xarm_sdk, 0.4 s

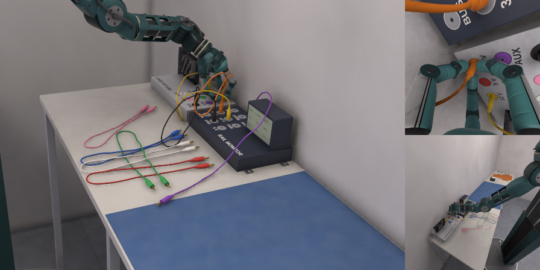R 643 -193 60, 34 -18 -92, -13 96 -23, 15, tips 0 -17 152, 13 8 151, -14 8 152. Base. Camera -589 -1072 677, 71 54 -45, 63 -77 6
arm.set_servo_cartesian([642.7, -192.5, 60.3, -165.9, 17.8, -167.8])
arm.set_gripper_position(88)
arm.move_thumb(0.0, -16.5, 152.1)
arm.move_index(13.2, 7.6, 151.3)
arm.move_middle(-13.9, 8.0, 151.7)
base.move(0.0, 0.0, 0.0)

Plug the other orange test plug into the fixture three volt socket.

arm.set_servo_cartesian([633.7, -189.0, 88.5, -166.1, 20.0, -168.4])
arm.set_gripper_position(136)
arm.move_thumb(0.0, -20.9, 152.6)
arm.move_index(17.7, 9.8, 152.6)
arm.move_middle(-17.0, 9.7, 153.0)
base.move(-0.1, 0.0, 0.0)
